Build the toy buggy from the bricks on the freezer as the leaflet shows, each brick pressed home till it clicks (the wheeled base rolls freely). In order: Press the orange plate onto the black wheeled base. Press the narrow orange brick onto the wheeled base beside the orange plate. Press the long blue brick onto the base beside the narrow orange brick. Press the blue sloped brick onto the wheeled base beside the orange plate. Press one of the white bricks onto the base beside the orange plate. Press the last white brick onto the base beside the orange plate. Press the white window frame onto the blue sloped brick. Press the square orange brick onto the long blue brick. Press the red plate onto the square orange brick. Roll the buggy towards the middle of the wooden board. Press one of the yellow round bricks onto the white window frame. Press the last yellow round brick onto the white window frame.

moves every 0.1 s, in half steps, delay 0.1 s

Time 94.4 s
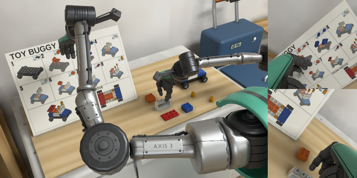C538 R526675461500600500455500589013t515527625i515566625m506544574r490540566l478539559e619636463 L458622437500600500548500412096t515512623i521394624m504394625r487393622l472396602e485615344

R501520504
R503524503
R502520502
hold
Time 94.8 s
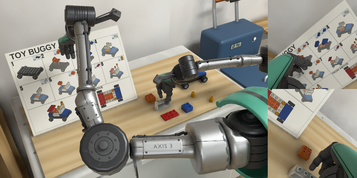C538 R527679462500600500455500589013t515527625i515566625m506544574r490540566l478539559e620638463 L458622438500600500548499412096t515512623i521394624m504394625r487393622l472396602e485615344

hold
hold
R500500500t500506499i500496500
hold
Rt500506500i500496500
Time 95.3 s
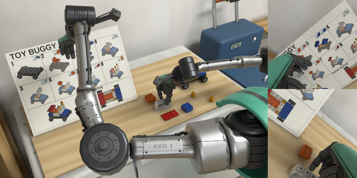C538 R527680462500600500455500589008t515530624i515564625m506544574r490540566l478539559e620638463 L458622437500600500548500412096t515512623i521394624m504394625r487393622l472396602e485615344

Ri500496500
Rt499503500i500496500
Rt500505500i501495500
Rt501507498i501494498r500500499
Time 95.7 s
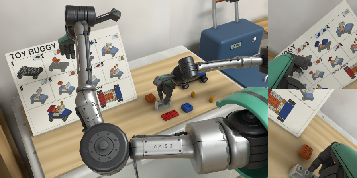C538 R526680462500600500455500589004t515533625i515561626m506544574r490540566l478539559e620638463 L458622437500600500548500412096t515512623i521394624m504394625r487393622l472396602e485615344

Rt502519493i503483493m500500497r500500497l500501498
Rt503529486i505472486l501500497
Rt504531485i506471485m500500497r500500497l501501497
R500490498i506470485m500500497r500500497l501501498
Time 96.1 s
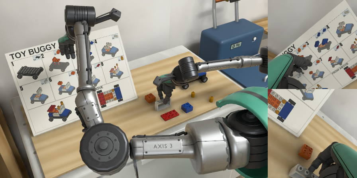C538 R526680462500600500455500589001t515536624i516560625m506544572r490540563l479539557e620638463 L458622437500600500548499412096t515512623i521394624m504394625r487393622l472396602e485615344

R500474500m500500497r500500497l501501498
R505454503500494500500m500500497r500500497l500500498
R511434512500488500500m500500497r500500497l500500498e514468519
R525434530500472500500
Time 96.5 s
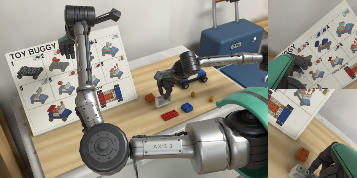C538 R527671462500600500451500587001t515536624i516560625m506544568r491540560l479540554e621634465 L458622437500600500548499412096t515512623i521394624m504394625r487393622l472396602e485615344

R541450550500452500500m500500497r500501497l500501498
R553472566500438500500
R559484573500432500500m500500497l500501498
R559492573500432500500
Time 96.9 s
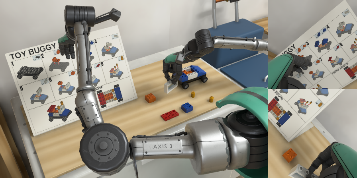C538 R537664475501600500420501560001t515536624i516560625m506544565r491541557l479541552e639632473 L458622438500600500548500412096t515512623i521394624m504394625r487393622l472396602e485615344

R556494572500432500500t504529486m500501498r499501499
R556494572500432500500
R557494574502430500500
R557494574502430498500m500500499r500502499
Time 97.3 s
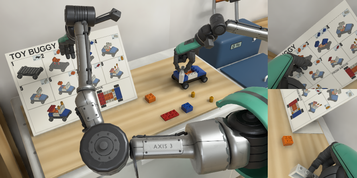C538 R549662490501600500401501515002t515536624i516560625m506545563r490541557l478541551e654632475 L458622437500600500548500412096t515512623i521394624m504394625r487393622l472396602e485615344

R557496574500430498500
R554496570500434498500
R550498563502438500500
R537506547502452500500
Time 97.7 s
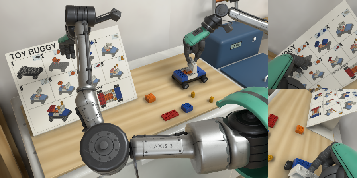C538 R561662505502600499406502467002t515536624i516560625m506545563r490543556l478541551e652630475 L458622438500600500548500412096t515512623i521394624m504394625r487393622l472396602e485615344

R522518528500472500500
R508520510500486500500
R503512503
R500502500
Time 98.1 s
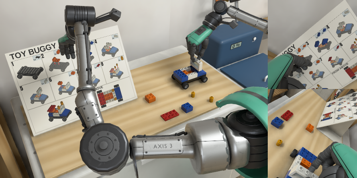C538 R564665509501600499411501454002t515536624i516560625m506545563r490543556l478541551e649630475 L458622438500600500548499412096t515512623i521394624m504394625r487393622l472396602e485615344

hold
hold
R500500500498502500500
R500502502495502503500
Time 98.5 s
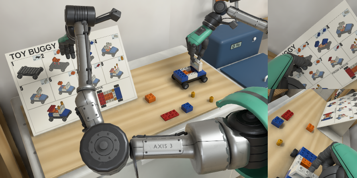C538 R564665509501600499411501455002t515536624i516560625m506545563r490543556l478541551e649630475 L458622437500600500548500412096t515512623i521394624m504394625r487393622l472396602e485615344

R498502502495502505500
hold
R500502500498500502500
R500504500
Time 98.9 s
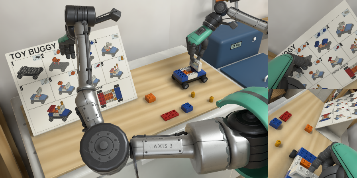C538 R563665509499600496411497455002t515536624i516560625m506545563r490543556l478541551e649631475 L458622438500600500548499412096t515512623i521394624m504394625r487393622l472396602e485615344

R500506500
R498506500
R500506500
R500506500
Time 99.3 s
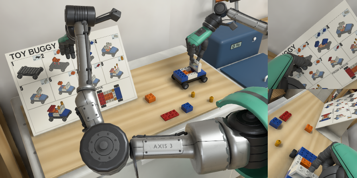C538 R563666509498600496411497455002t515536624i516560625m506545563r490543556l478541551e648632475 L458622437500600500548500412096t515512623i521394624m504394625r487393622l472396602e485615344

hold
hold
hold
R502510500
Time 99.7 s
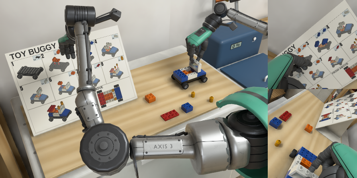C538 R563666509498600496411497455002t515536624i516560625m506545563r490543556l478541551e648632475 L458622437500600500548500412096t515512623i521394624m504394625r487393622l472396602e485615344

R502514500t505529487
R502516500e504500501
R500520502
R500520502
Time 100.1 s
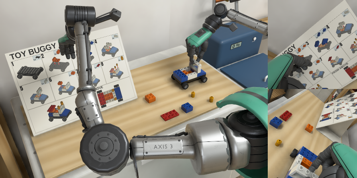C538 R563667509498600496411496455001t515536624i516560625m506545563r490543556l478541551e649631475 L458622437500600500548500412096t515512623i521394624m504394625r487393622l472396602e485615344

R502522500
R502522502
hold
hold
R502510502t503522491i504477490
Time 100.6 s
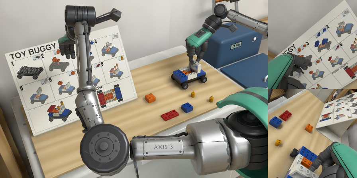C538 R563668509497600496411496455001t515536624i516560625m506545563r490543556l478541551e649632475 L459622437500600500548500412096t515512623i521394624m504394625r487393622l472396602e485615344

R502500502t501508498i501492498
R502500502t500499500i499500500
Rt499499500i497501500
Rt500499499i499502499
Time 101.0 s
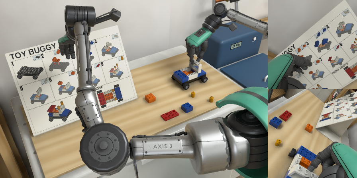C538 R563667509498600496411497455004t516534624i516561626m506545563r490543556l478541551e649631475 L458623438500600500548499412096t515512623i521394624m504394625r487393622l472396602e485615344

R500498500t500499499i500502499
R500482500t500494500i499506500m500500502r500499501l500499501
R498462498500502500500t499486500i499512500r500499502l500499504
R485444487500514500500t499487501m500499507r500498506l500499503
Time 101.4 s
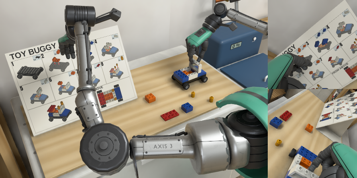C538 R563666509499600496411497455007t516532623i516564625m506545563r490543556l478541551e649631475 L458622438500600500548499412096t515512623i521394624m504394625r487393622l472396602e485615344

R470442474500528498500i500507500m500500506r500499504l501499506
R446474458500548498500m500500506
R427514446500566498500m500500505r500498503l501499504e510506500
R417538436500572500500m500499504r500498503l500500502
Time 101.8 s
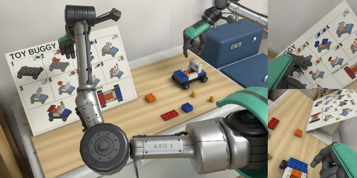C538 R555658503499600497402499481025t514519624i515575625m506545570r490541561l479540558e650629475 L458622437500600500548500412096t515512623i521394624m504394625r487393622l472396602e485615344

R414542434500572500500m500499503r500499503
R414546432500574500500r500500502l500500501
R413546435500574500500
R413546435502574500500r500501501
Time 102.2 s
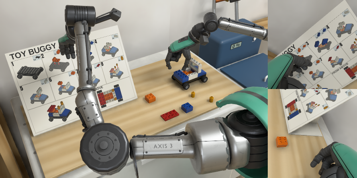C538 R537667490499600498406500534025t515519624i515575625m506543574r490539565l479539559e641631474 L458622438500600500548499412096t515512623i521394624m504394625r487393622l472396602e485615344

R415544436502572498500r500501501
R422542443502566498500
R434536451502558498500e401502449
R453530463502544500500e425498457
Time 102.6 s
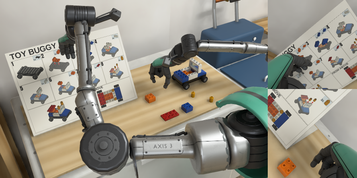C538 R520676477500600499434501575025t515519624i515575625m506543574r490540566l479539560e619633465 L458622437500600500548499412096t515512623i521394624m504394625r487393622l472396602e485615344

R470522476502528500500e453492469
R485514489500514500500
hold
hold
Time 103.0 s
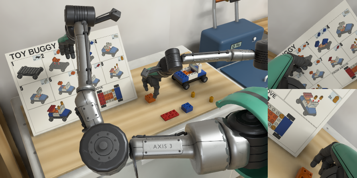C538 R514679473500600500448500586025t515519624i515575625m506543574r490540566l479539560e613632460 L458622437500600500548500412096t515512623i521394624m504394625r487393622l472396602e485615344

hold
R505510503
R505520505e505498505
R505524505e503492505
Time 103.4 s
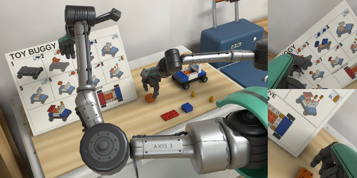C538 R515681473500600500448500585025t515519624i515575625m506543574r490540566l479539560e613632461 L458622437500600500548500412096t515512623i521394624m504394625r487393622l472396602e485615344

R502520502e500494502
R500514500e498498498
hold
hold
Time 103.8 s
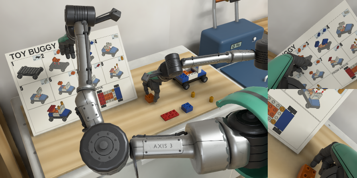C538 R515685474500600500448500586025t515519624i515575625m506543574r490540566l479539560e613631461 L458622438500600500548500412096t515512623i521394624m504394625r487393622l472396602e485615344

hold
Rt501503500i500498500
Rt501505500i500496500
hold
Rt500504500i500496500
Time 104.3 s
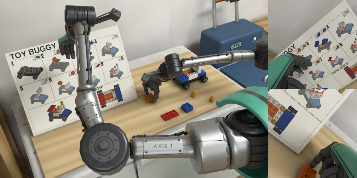C538 R515685474500600500448500585020t515523624i515572625m506543574r490540566l479539560e613631461 L458622437500600500548499412096t515512623i521394624m504394625r487393622l472396602e485615344

Rt500504500i500496500
Ri500496500
Rt500504500i500496500
Rt500507498i500493498m500500499l500500499
Rt501516495i502484495m500500497r500500497l500500497
Rt502524492i503477492l501500497
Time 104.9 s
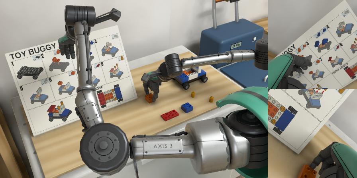C538 R515685474500600500448500585015t515526624i515568625m506543573r490540565l478539559e613631461 L458622437500600500548499412096t515512623i521394624m504394625r487393622l472396602e486615344

R502496500t502523493m500500497
R502482500t502523493m500500497r500500497l501501498
R505464503500502500500i504478493m500500497l501500498
R519448514m500500497r500500497l500500498
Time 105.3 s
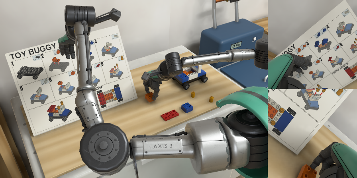C538 R515681474500600500449500586014t515527624i515567625m507544569r490540561l479540556e614630462 L458622438500600500548499412096t515512623i521394624m504394625r487393622l472396602e485615344

R539440531500502498500m500500497r500500497l500500498
R562448550500504498500
R579464563500504498500m500500497r500501497l500501498e572484542
R589478571500504498500e584486541
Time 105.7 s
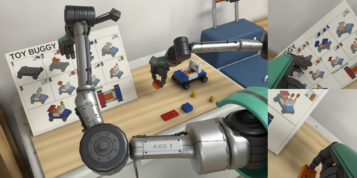C538 R527671483501600500451501587014t515527624i516567625m507544566r491540558l479540553e625626469 L458622437500600500548500412096t515512623i521394624m504394625r487393622l472396602e486615344

R589480571502506498500
R582484566m500501498r499501499l500501499
R569488557500504498500
R547506537
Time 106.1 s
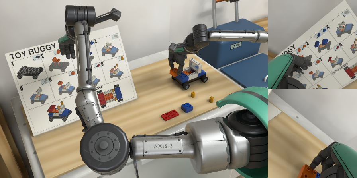C538 R545667497502600500453501589014t515527624i516567625m507544563r490541557l478541552e641625475 L458622438500600500548500412096t515512623i521394624m504394625r487393622l472396602e485615344

R522518518m500501499r500501499l500501499
R507516505
hold
hold
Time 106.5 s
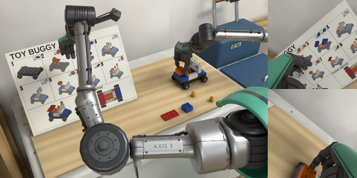C538 R548670500502600500454501589015t515527624i516567625m507545562r490542556l478542551e644626475 L458622437500600500548499412096t515512623i521394624m504394625r487393622l472396602e485615344

R500500500
hold
R504500499
R506500499500498502500
R506500501499496504500
hold
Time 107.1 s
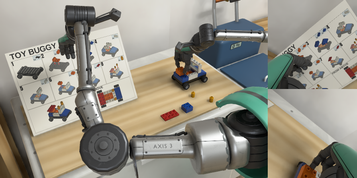C538 R548670500501600500453501588015t515527624i516567625m507545562r490542556l478542551e645626475 L458622437500600500548499412096t515512623i521394624m504394625r487393622l472396602e485615344

R502500500
hold
R500504500
R502506502
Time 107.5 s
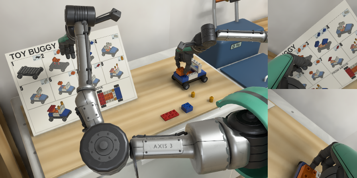C538 R548671500500600499452501588015t515527624i516567625m507545562r490542556l478542551e646627475 L458622437500600500548499412096t515512623i521394624m504394625r487393622l472396602e485615344

R502506502
R500506500
R500506500
hold
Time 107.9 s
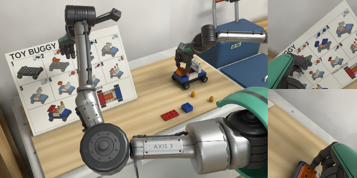C538 R549671500500600500452500588015t515527624i516567625m507545562r490542556l478542551e646627475 L458622437500600500548500412096t515512623i521394624m504394625r487393622l472396602e485615344

hold
hold
hold
R500510500
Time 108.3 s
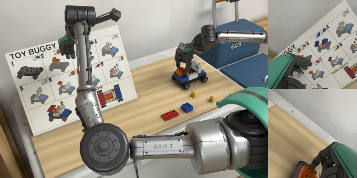C538 R549671500500600500452500588015t515527624i516567625m507545562r490542556l478542551e646627475 L458622437500600500548500412096t515512623i521394624m504394625r487393622l472396602e485615344

R500514500e500498500
R500518500
R502520502
R502522502
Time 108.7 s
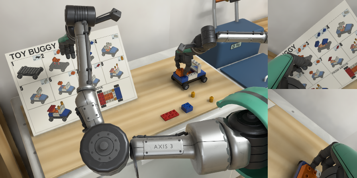C538 R548672500500600500452500588014t515527624i516567625m507545562r490542556l478542551e646627475 L459622437500600500548500412096t515512623i521394624m504394625r487393622l472396602e486615344

R502524502t504523493r500501500
hold
Rt502523493
hold
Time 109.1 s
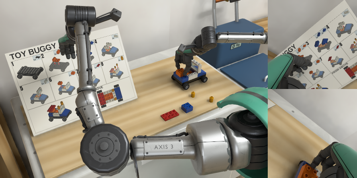C538 R548673500499600500452499588014t515527624i516567625m507545562r490543556l478542551e646627475 L459622437500600500548500412096t515512623i521394624m504394625r487393622l472396602e486615344

hold
R502512502t501512497i501488497
R502502502t501500500i500499500
R500500502t500499500i500501500
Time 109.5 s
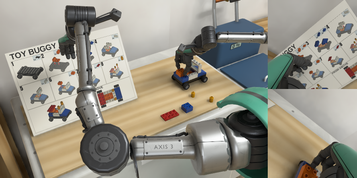C538 R549672500500600500452500588015t515526624i516568625m507545562r490543556l478542551e646627475 L458622437500600500548500412096t515512623i521394624m504394625r487393622l472396602e485615344

Rt500499500i500501500
Rt500499500i500502500
R502498500t500498500i500503500
R500480500t500496500i500504500
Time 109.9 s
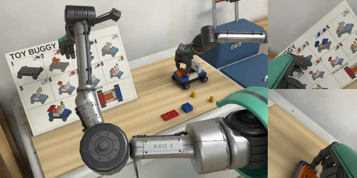C538 R549672500500600499452501588019t515524624i516570625m507545562r490543556l478542551e646627475 L458622437500600500548500412096t515512623i521394624m504394625r487393622l472396602e486615344

R500462500m500500501r500499501l500500501
R500452498t500497500m500499505r500497503l500498503
R500456498502500500500t500498500m500498507r500498506l501497504
R500472498m500498507r500500505l500498503
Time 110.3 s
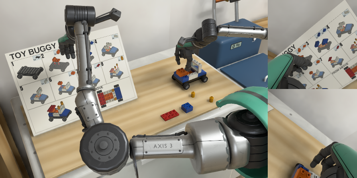C538 R549664500500600500452500588024t515520624i516574625m507544567r490541559l478540553e646624476 L458622437500600500548500412096t515512623i521394624m504394625r487393622l472396602e486615344

Rm500499507r500500503
Ri499501500r500500502l500500502
Rr500500502
Rt500499500r500500502
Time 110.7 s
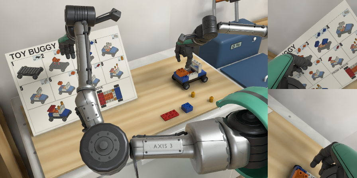C538 R549663500500600500452500588024t515520624i515574625m507543573r490541563l478540556e645623476 L458622438500600500548499412096t515512623i521394624m504394625r487393622l472396602e485615344

Rt500496501i500505501l501500502
Rt500487502i500515502r500499501
Rt500477501i500525500m500500501r500499501
Rt501474498i501525497r500500502l500500502
Rt501480497i501517497
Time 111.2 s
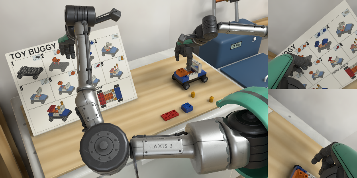C538 R549663500500600500452500588051t515503626i514594627m507543574r490540565l479540558e645623476 L458622437500600500548500412096t515512623i521394624m504394625r487393622l472396602e485615344

hold
hold
hold
R494500483t500502501i500492502
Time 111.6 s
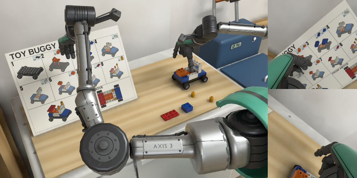C538 R549663500500600500452500588072t516488623i515606624m507543574r490541566l479539560e645623476 L458622437500600500548500412096t515512623i521394624m504394625r487393622l472396602e485615344

R488500464500498500500t500508502i500486502
R481502441t500511501i500484498e481496498
R475504420t500513501i500488494e472496496
R469504402i500489487
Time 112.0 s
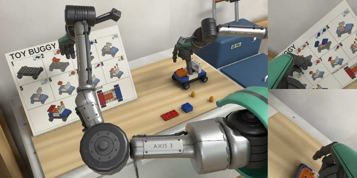C538 R546663491500600500452500588056t515495624i516590624m507543574r490541566l479539560e642623475 L458622438500600500548499412096t515512623i521394624m504394625r487393622l472396602e485615344

R465504391498498500500i501489485
R464506387t500502497i501490488
R466512389t500505493i500497494
R469534400t500510486i500498498e444512477
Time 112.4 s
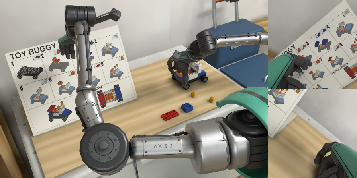C538 R538664468500600500451500587041t516504624i516576608m507543574r490541566l479539560e630625471 L458622437500600500548499412096t515512623i521394624m504394625r487393622l472396602e485615344

R473558414500498500500t500511484i500499500
R481574439t500510487
R487576458t500504502i501493499m500500499r500500499l500500499
R493562477t499497502i500499500m500501500r500499500l500499500
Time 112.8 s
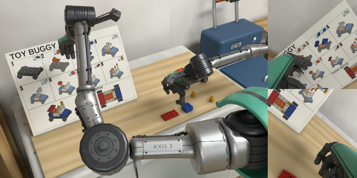C538 R533677452500600500450500587027t516517608i516575607m507543574r490541566l479539560e622631467 L458622437500600500548499412096t515512623i521394624m504394625r487393622l472396602e485615344

R495540487t500501498i500501500
R499520494t500507495i500496499m500500499r500500499l500500499
Rt500499497i500502500m499500500r499500500l501500500
Rt501501498
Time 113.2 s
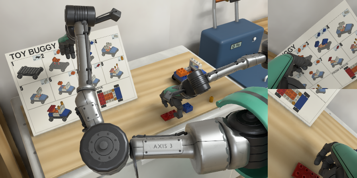C538 R532685449500600500450500587022t516520607i517571607m507544574r490540565l478539559e621634465 L458622437500600500548500412096t515512623i521394624m504394625r487393622l472396602e485615344

R500498500m500500501r500500501
R500500500
R500514502
R501528506e502506500
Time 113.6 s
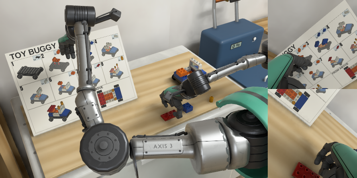C538 R532685449500600500450500587025t517519606i517575607m506544574r490540566l479539559e621635465 L458622437500600500548500412096t515512623i521394624m504394625r487393622l472396602e485615344

R501534506e502508498
R500528502e502508498
R500518500
hold
